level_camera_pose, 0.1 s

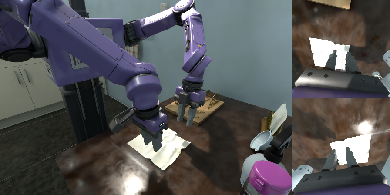R 16 328 342, 13 98 13, -69 0 73, 30. L 141 329 459, -9 99 -9, 68 0 -73, 30. Base. Camera 419, -1 45 89, 100 1 0
R504582336513598513431500573030 L535582365491599491568500427030 B500500500

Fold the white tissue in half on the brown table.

R505583335512599511431500573030 L535583364491599491568500427030
